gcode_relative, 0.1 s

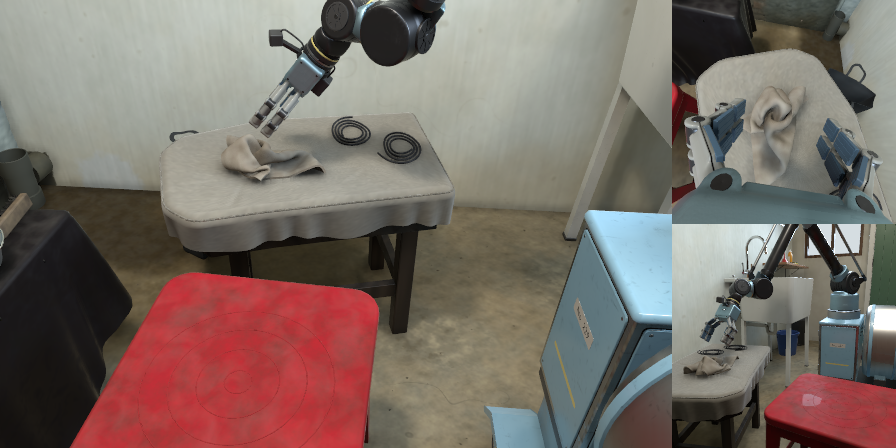R 649 732 597, 9 62 -78, 99 -14 0, 107. Camera -347 513 1084, 80 7 -60, 9 -100 0

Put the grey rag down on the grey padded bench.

G91 G1 X-0.3 Y-6.4 Z19.2 A0.0 B0.0 C0.0 S117.0
